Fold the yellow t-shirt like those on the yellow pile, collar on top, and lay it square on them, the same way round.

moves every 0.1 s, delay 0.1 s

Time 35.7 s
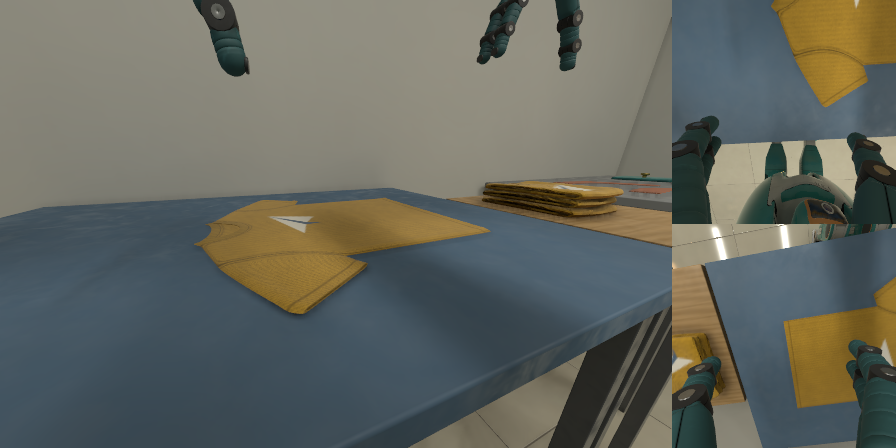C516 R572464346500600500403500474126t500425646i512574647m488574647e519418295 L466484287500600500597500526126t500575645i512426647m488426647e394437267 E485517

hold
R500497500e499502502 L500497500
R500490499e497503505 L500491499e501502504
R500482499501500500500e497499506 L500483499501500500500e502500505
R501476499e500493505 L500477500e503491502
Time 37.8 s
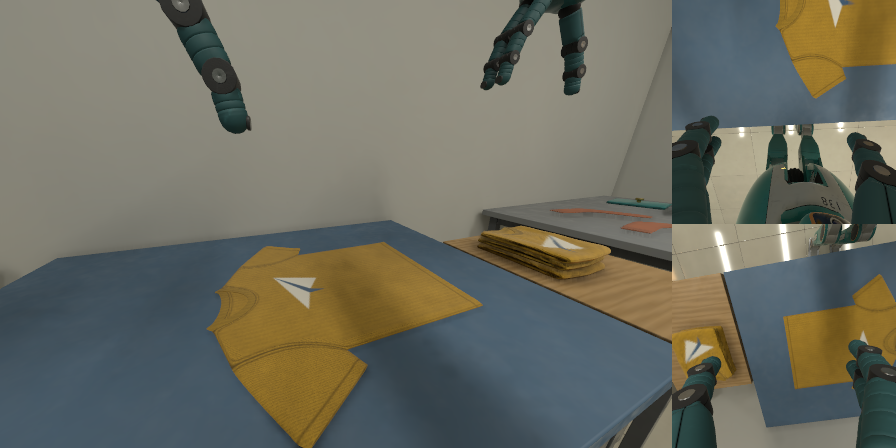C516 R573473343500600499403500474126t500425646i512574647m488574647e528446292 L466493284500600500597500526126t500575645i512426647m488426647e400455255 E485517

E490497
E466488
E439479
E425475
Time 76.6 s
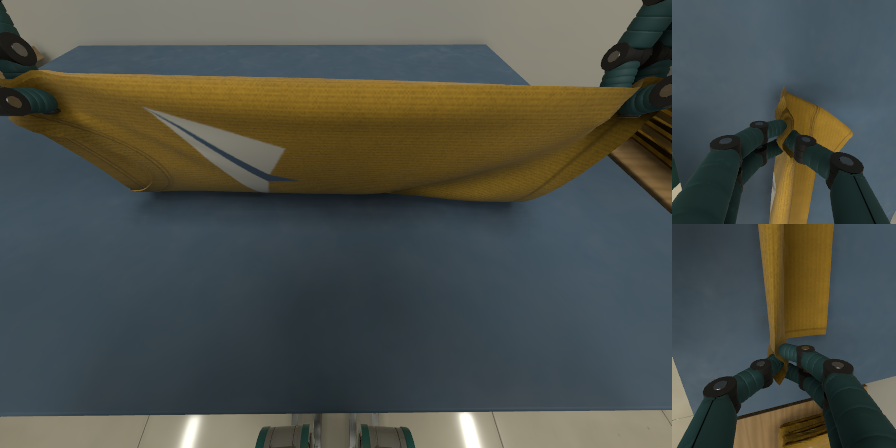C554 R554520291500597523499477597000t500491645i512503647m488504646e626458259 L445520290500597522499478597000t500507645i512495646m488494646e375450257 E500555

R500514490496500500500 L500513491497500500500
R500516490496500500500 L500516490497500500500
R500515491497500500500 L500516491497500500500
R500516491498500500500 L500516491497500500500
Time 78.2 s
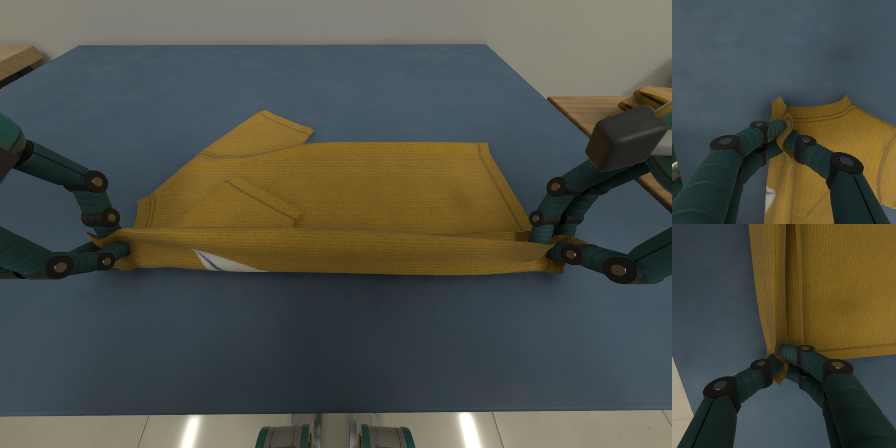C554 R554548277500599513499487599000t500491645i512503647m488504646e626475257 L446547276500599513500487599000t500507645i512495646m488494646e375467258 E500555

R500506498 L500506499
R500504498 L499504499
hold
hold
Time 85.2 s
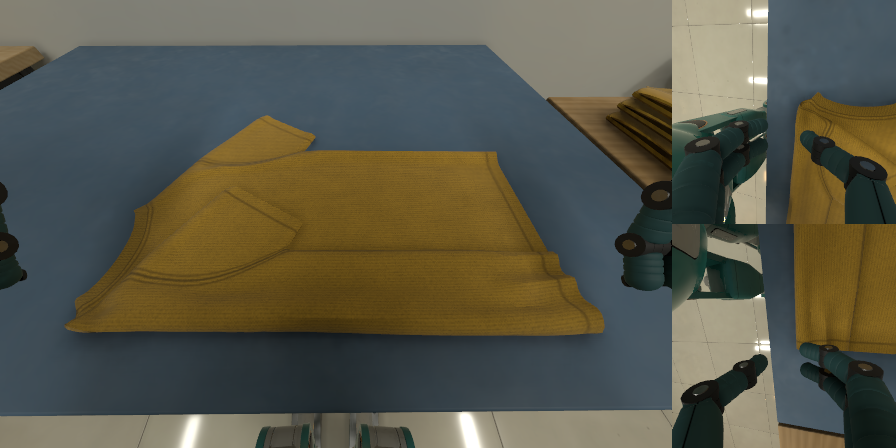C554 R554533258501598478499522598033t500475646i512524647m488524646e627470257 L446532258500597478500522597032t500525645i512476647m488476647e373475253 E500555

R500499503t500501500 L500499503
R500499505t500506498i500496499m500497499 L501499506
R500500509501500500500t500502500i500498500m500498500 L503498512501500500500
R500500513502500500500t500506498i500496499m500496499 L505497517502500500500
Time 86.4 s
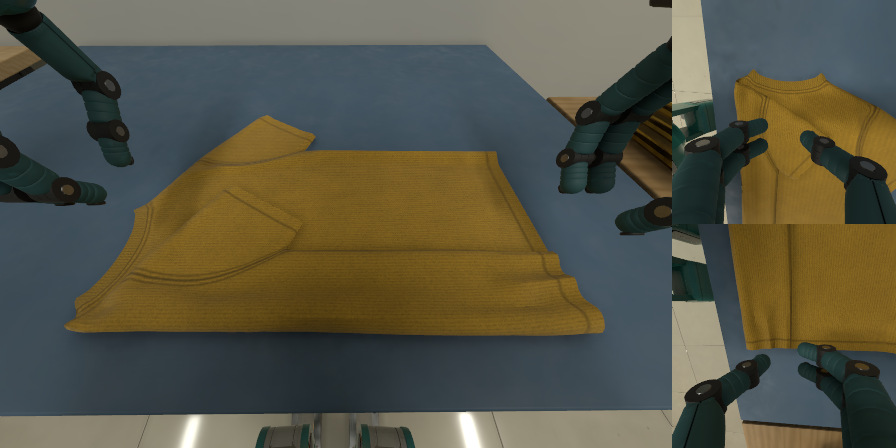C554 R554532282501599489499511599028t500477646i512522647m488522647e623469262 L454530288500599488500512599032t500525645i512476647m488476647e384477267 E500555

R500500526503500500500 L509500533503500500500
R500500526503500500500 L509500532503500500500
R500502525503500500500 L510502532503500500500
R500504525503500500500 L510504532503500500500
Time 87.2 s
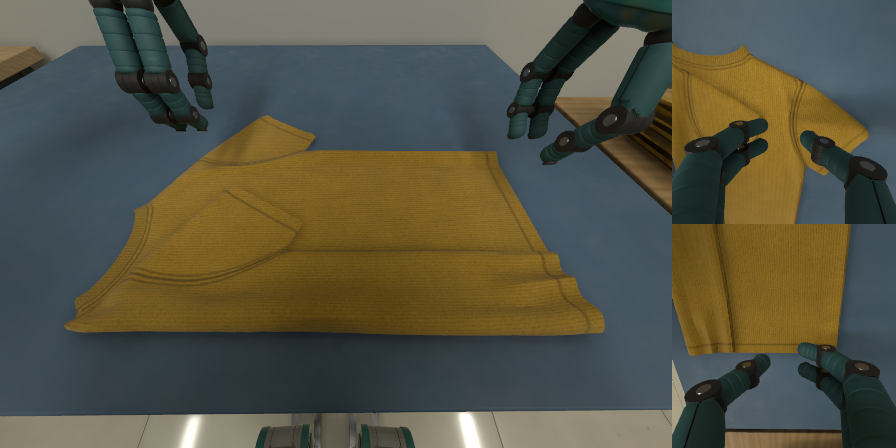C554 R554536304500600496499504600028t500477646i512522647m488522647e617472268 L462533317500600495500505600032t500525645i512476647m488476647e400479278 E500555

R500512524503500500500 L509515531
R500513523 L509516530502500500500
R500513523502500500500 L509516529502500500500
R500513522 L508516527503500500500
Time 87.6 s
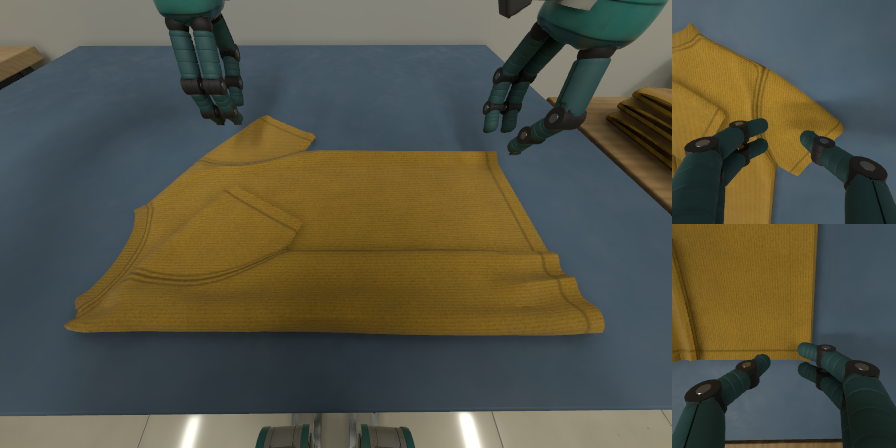C554 R554541315500600499499501600028t500477646i512522647m488522647e613476271 L466540330499600498500502600032t500525645i512476647m488476647e409481283 E500555

R500511517 L507514522
R500509513501500500500 L506511517
R500506509 L504507511
R500504505501500500500 L502505507
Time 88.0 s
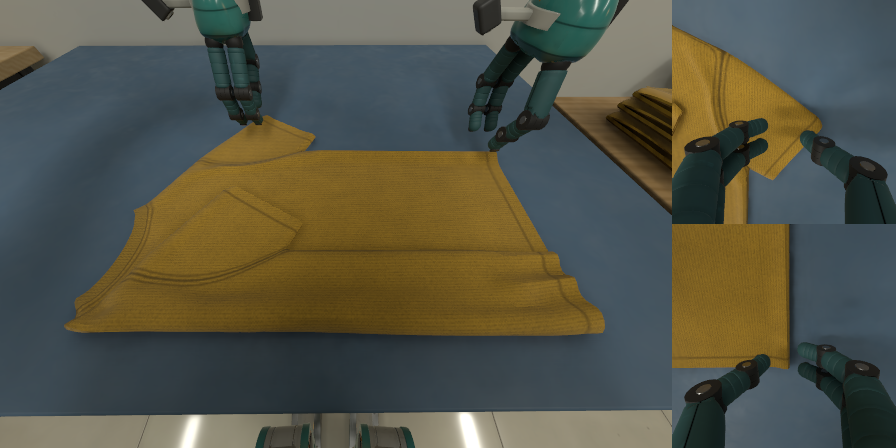C554 R554545321500600499499501600028t500477646i512522647m488522647e610478273 L469545338500600499500501600032t500525645i512476647m488476647e417483285 E500555

hold
hold
hold
hold
R500502500 L500502500
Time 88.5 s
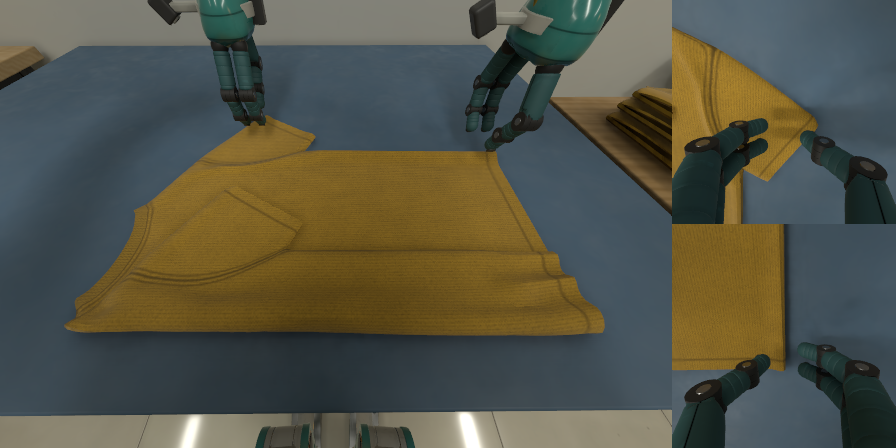C554 R554546322500600500499500600028t500477646i512522647m488522647e610478273 L469546339500600500500500600032t500525645i512476647m488476647e417483285 E500555

R500504500499500500500 L500504500
R501507499 L499506500
R501508498499500500500 L499507501
R501509498498500500500 L499508500
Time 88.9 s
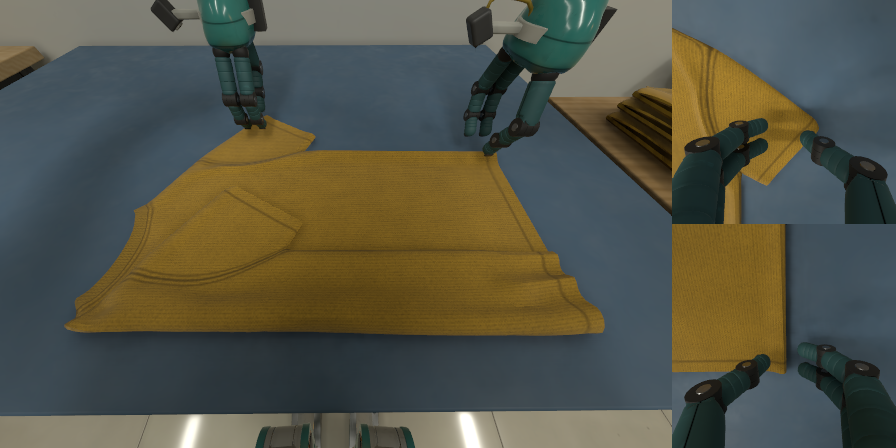C554 R554549321500600499499501600028t500477646i512522647m488522647e609480273 L469548339500600500500500600032t500525645i512476647m488476647e418484285 E500555

R501509499498500500500 L500508500
R501509499498500500500 L500508500
R501508499 L499507500
R500507499499500500500e499500501 L499506500
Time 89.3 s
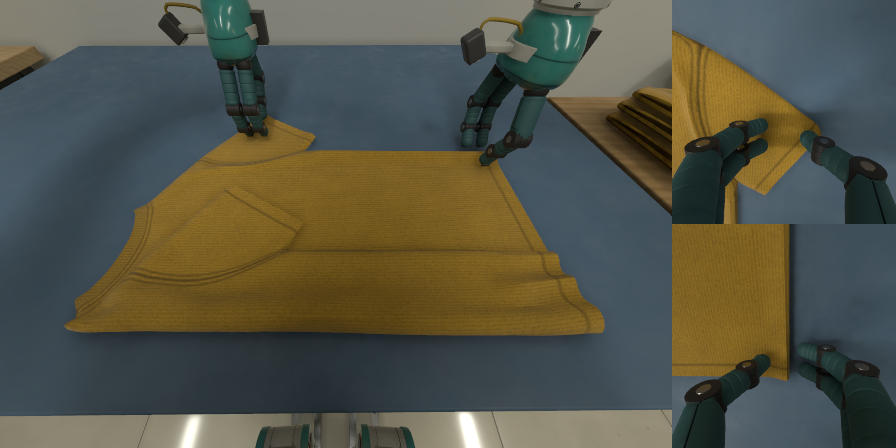C554 R554552320500600496499504600028t500477646i512522647m488522647e608482273 L468551339500600500500500600032t500525645i512476647m488476647e418486285 E500555

R500505499 L499505500
hold
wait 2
R500502499t500505500i500494500m500495500 L500502499t500495500i500505500m500505500
R500502498 L500502498
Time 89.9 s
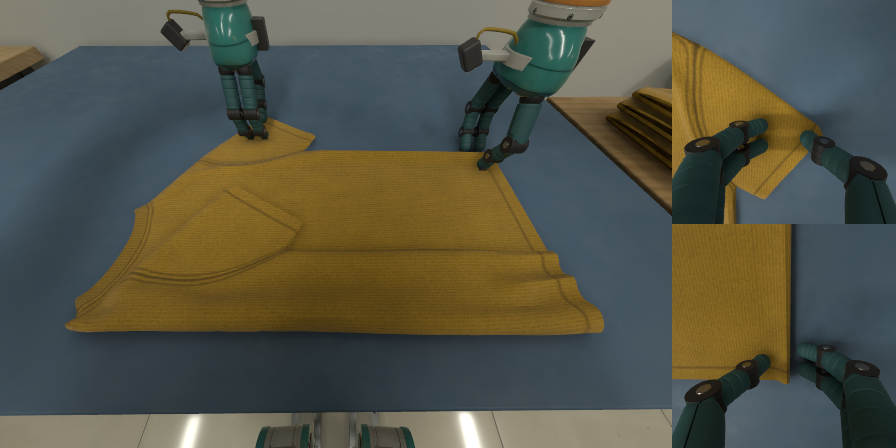C554 R554553320500600496499504600027t500477646i512522647m488522647e608481273 L468552339500600500500500600032t500525645i512476647m488476646e418486285 E500555

R500502496499500500500t500505500i500494500m500495500 L499503497i500505500m500505500
R501502496t500505500i500494500m500495500 L499503497t500496500i500505500m500505500
R501502497t500505500i500494500m500495500 L499502497t500496500i500505500m500505500
R500502497t500505500i500494500m500495500 L499502497t500496500i500505500m500504500
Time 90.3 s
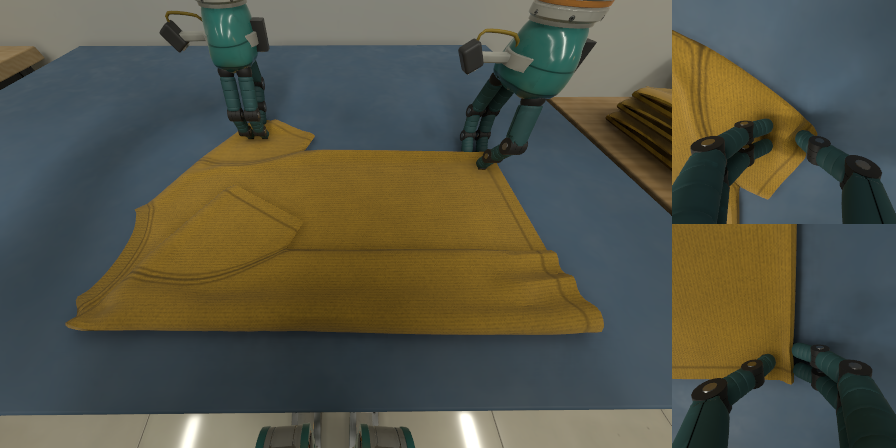C554 R554553319500600495499505600014t500484646i512514647m488515647e609481273 L468552338500600500500500600020t500519645i512482646m488482646e417486284 E500555

R500502497t500505500i500494500m500495500 L499503497t500496500i500505500m500504500
R501502498t500505500i500494500m500495500 L499503497t500496500i500505500m500504500
R501502498t500505500i500494500m500495500 L499503497t500496500i500504500m500504500
R501502498t500505500i500494500m500495500 L499503497t500496500i500504500m500504500
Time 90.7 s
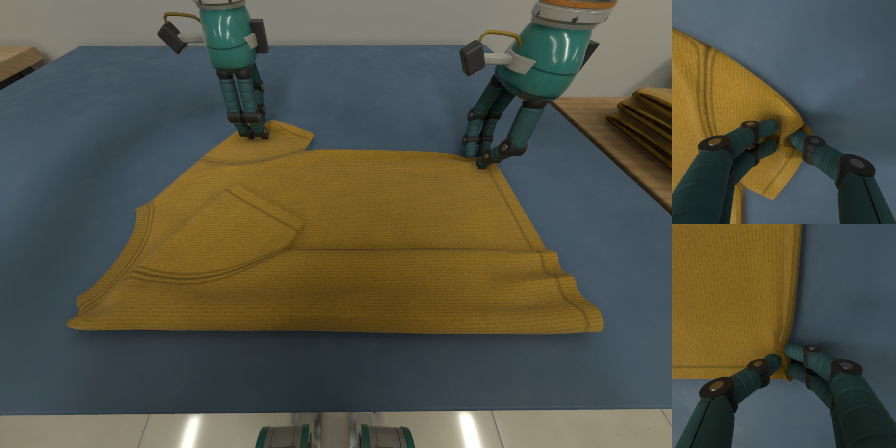C554 R554553318500600495499505600002t500490645i512508647m488510647e609481272 L468552337500600500500500600010t500514645i512488646m488487646e416486284 E500555

Rt500505500i500494499m500495500 L499503497t500496500i500504500m500504500
Rt500505500i500494499m500495500 Li500504501m500504501
Rt500500499m500494500 L499503498t500497501i500504501m500504501
Rt500502499i500496498m500498499 L499503499t500497500i500504500m500504500
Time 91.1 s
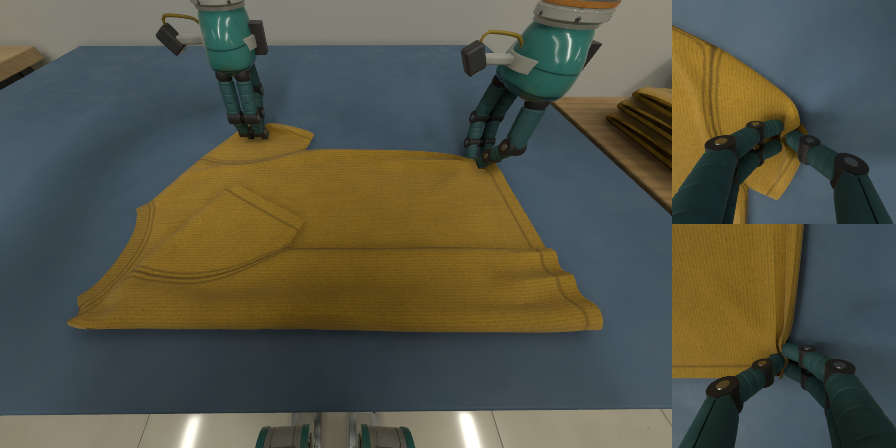C554 R554553318500600495499505600000t500492646i512506648m488506648e610481272 L468552336500600500500500600001t500510645i512492647m488492646e415487284 E500555

Rt500514493i500488494m500489494 Lt500496500i500505500m500505500
R500503499t500525487i500480489m500482490 Lt500495500i500505500m500505500
Rt500531480i500474485m500476486 Lt500500501i500506500m500505500
Lt500493497i500506497m500506497
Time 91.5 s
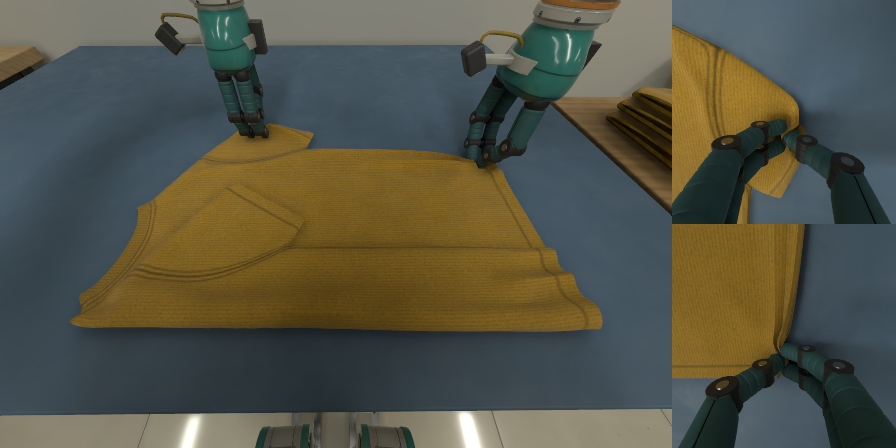C554 R554553318500600495499505600000t500494645i512504647m488504647e610481272 L468552336500600500500500600000t500509646i512495648m488495648e415486284 E500555

Rt500529481 Lt500480490i500516492m500515492
Lt500470482i500523487m500523487
Rm500478487 Lt500469480i500525485m500525486
hold
Lm500524486
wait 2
R501501500 L499502500
R501500500 L499499499
R501498499 L499496498
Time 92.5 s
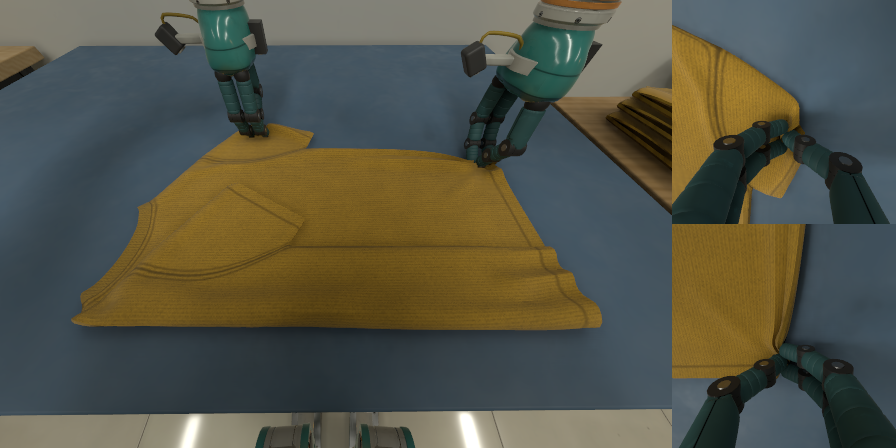C554 R554553317500600495499505600000t500495645i512503647m488503646e610481272 L468552336500600500500500600000t500507645i512496647m488497647e415486283 E500555

R501495499 L500492498
R500494499 L501489498
R500494498 L500489498
R500494498 L500489498i500524486
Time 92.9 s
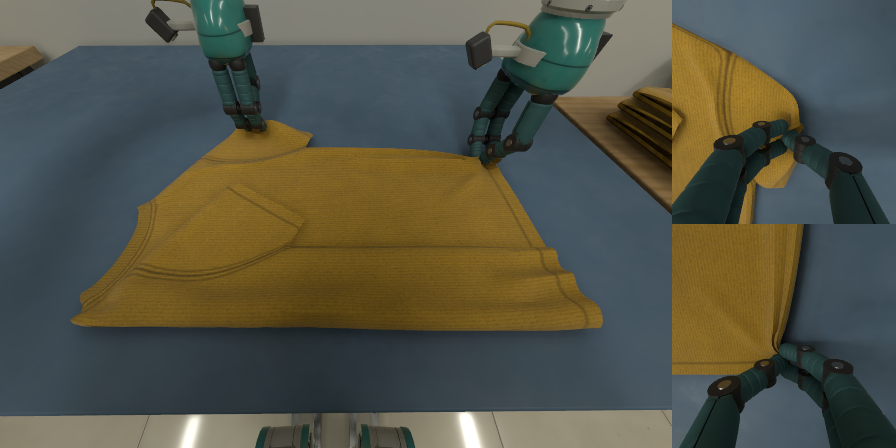C554 R555551317500600495499505600000t500495645i512503647m488503646e611480272 L468548335500600500500500600000t500507645i512496647m488497647e414484284 E500555

R500494498 L500489498
R500495498 L500491498
R500496499 L500494498
L500497499
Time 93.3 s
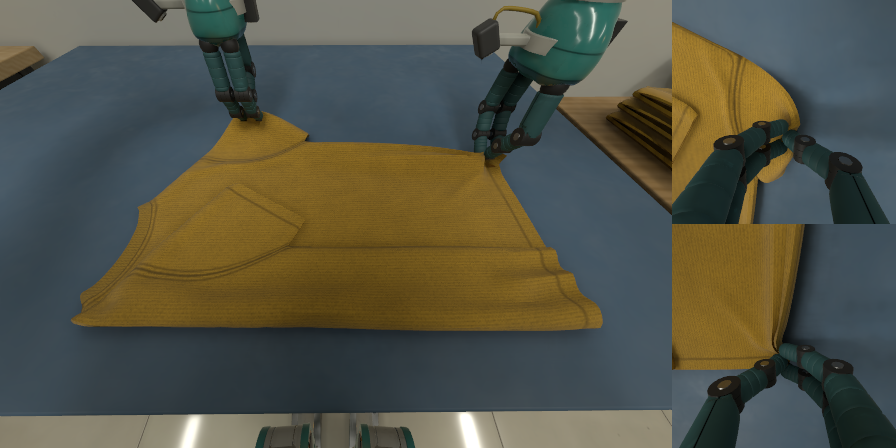C554 R554548316500600495499505600000t500495645i512503647m488503646e611479272 L468543334500600500500500600000t500507645i512496647m488497647e412483284 E500555

hold
hold
hold
hold
hold
hold
hold
hold
hold
L500500500
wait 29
R501500499 L500499499
L500498498
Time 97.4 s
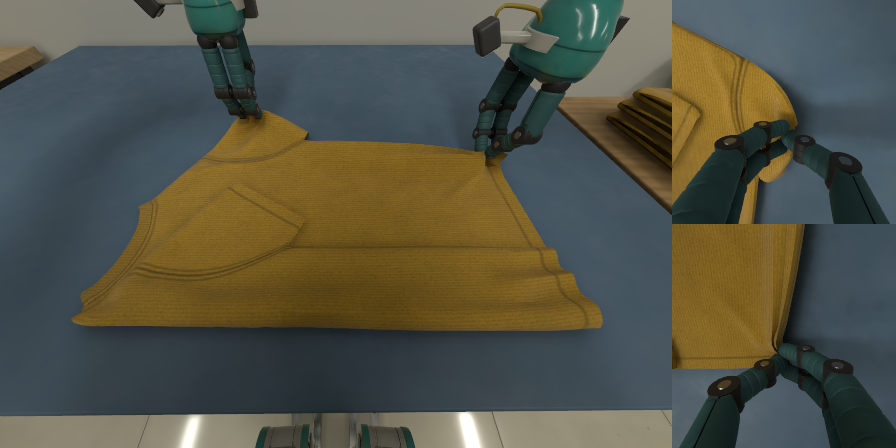C554 R554548316500600495499505600000t500495645i512503647m488503646e611479272 L468543334500600500500500600000t500506645i512497646m488497646e412482284 E500555

R500499499501500500500 L500497497
R500499499 L500495496
R500498498501500500500 L500493495
R500498497501500500500 L500491493
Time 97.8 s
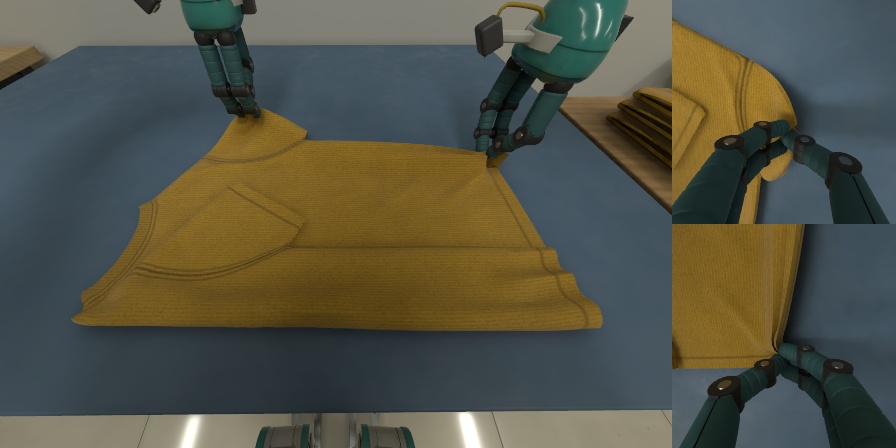C554 R555548315500600496499504600000t500495645i512503647m488503646e612479271 L468541332500600500500500600000t500506645i512497646m488497646e411482283 E500555

R500498497502500500500 L500490490
R500497496502500500500 L500489489
R500497496502500500500 L500489488
R500497496 L501490487
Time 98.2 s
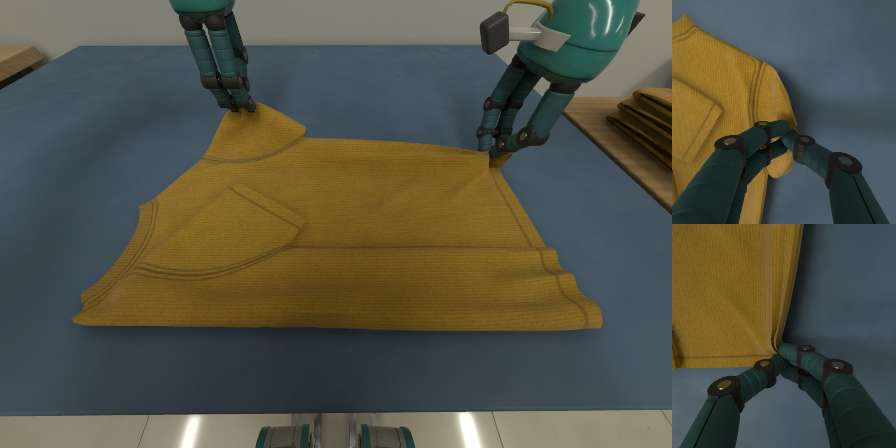C554 R555547314500600499499501600000t500495645i512503647m488503646e614478270 L468537328500600500500500600000t500506645i512497646m488497646e408480283 E500555

R500498495501500500500 L500491485
R500498495502500500500 L500492484
R500499495502500500500 L500493484
R500499495 L500494484
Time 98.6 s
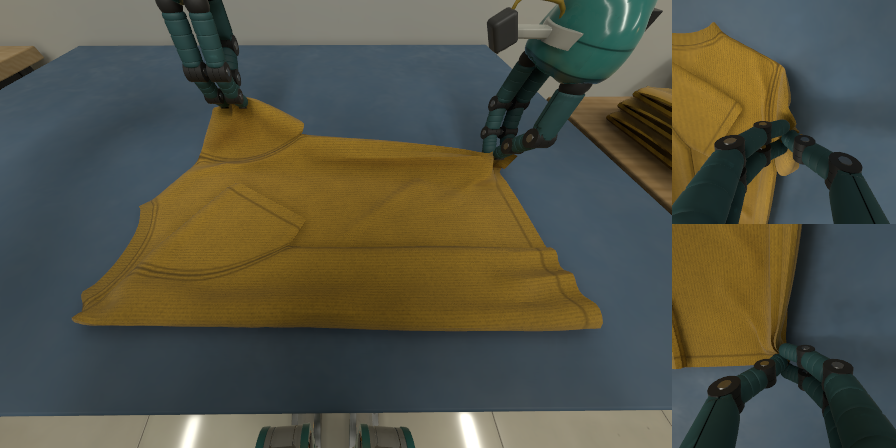C554 R555546312500600501499499600000t500495645i512503647m488503646e615477268 L468533321500600500500500600000t500506645i512497646m488497646e404479281 E500555

R500498495501500500500 L500494483
R500498495502500500500 L500494483
R500499495 L500495483
R500499495501500500500 L501496482
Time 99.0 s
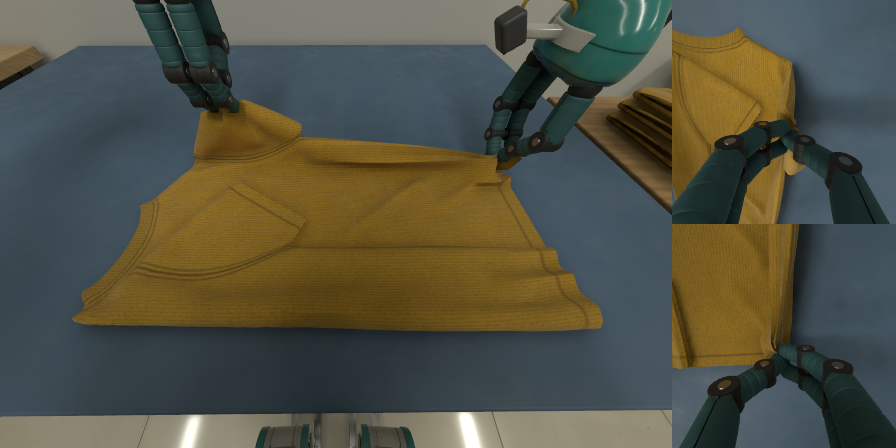C554 R555545310500600504499496600000t500495645i512503647m488503646e617477267 L468530313500600500500500600000t500506645i512497646m488497646e401478280 E500555

R501499495501500500500 L501497482
R500500494502500500500 L500499482500500500500
R500501494 L500501482
R500501494501500500500 L500503482
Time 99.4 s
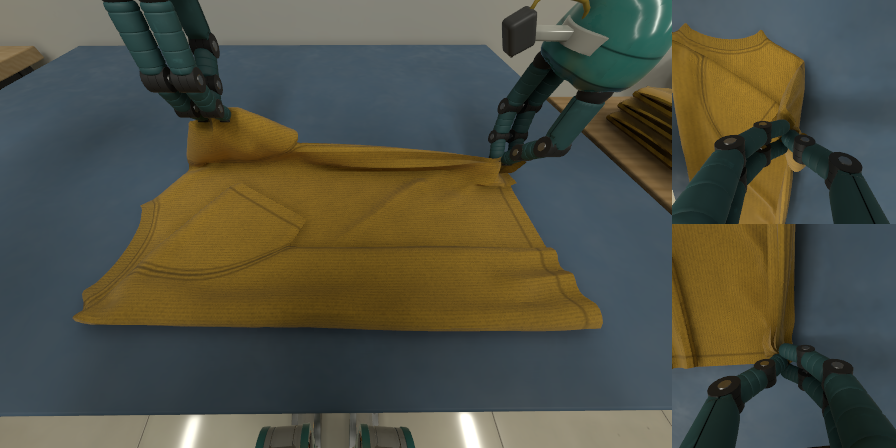C554 R555545307500600506499494600000t500495645i512503647m488503646e618477266 L468530305500600500500500600000t500506645i512497646m488497646e399479278 E500555

R500501495501500500500 L500505482
R500501494501500500500 L500506482
R500502494502500500500 L500507482
R500502494 L500508482
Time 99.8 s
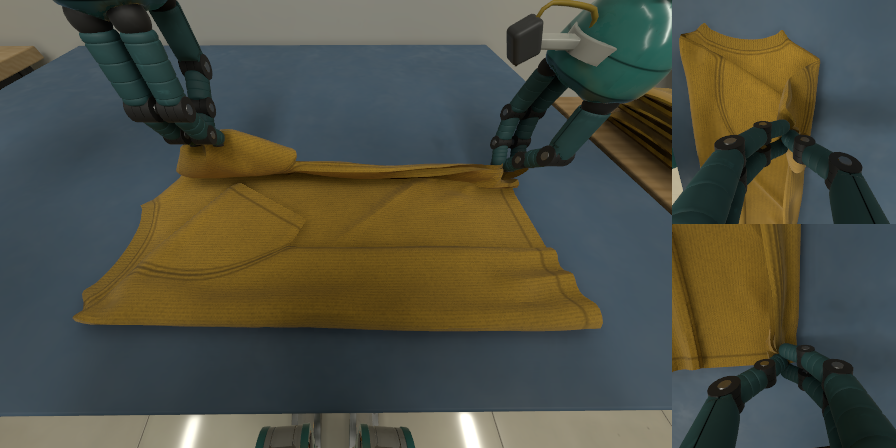C554 R555545305500600508499492600000t500495645i512503647m488503646e619477264 L468532297500600500500500600000t500506645i512497646m488497646e397481276 E500555

R501502494501500500500 L500509483
R501502495502500500500 L500509485
R500502495 L501509486
R499502496502500500500 L501510486
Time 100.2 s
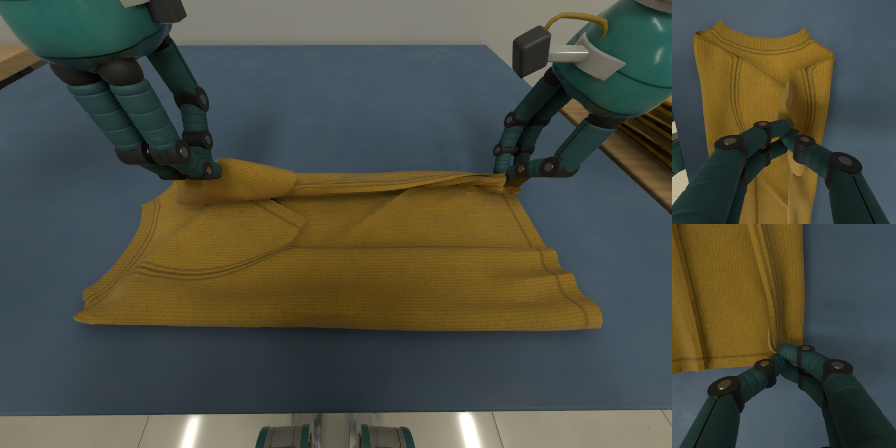C554 R555546303500599510499490599000t500495645i512503647m488503646e621477263 L468536290500600500500500600000t500506645i512497646m488497646e395484274 E500555

R500503496502500500500i500476486 L500511487
R500504496502500500500 L500511488
R500504496502500500500 L500512490
R500504496502500500500 L500512491
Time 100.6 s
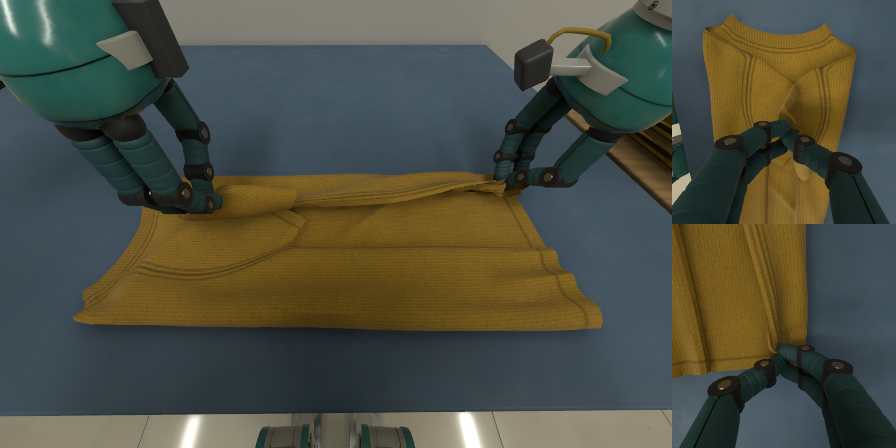C554 R555548301500599513499487599000t500495645i512503647m488503646e622478261 L469540284500600500500500600000t500506645i512497646m488498646e395487272 E500555

R500503497502500500500 L500511492
R500503498502500500500 L500510493
R500503498502500500500 L500508495
R500502498 L500506497
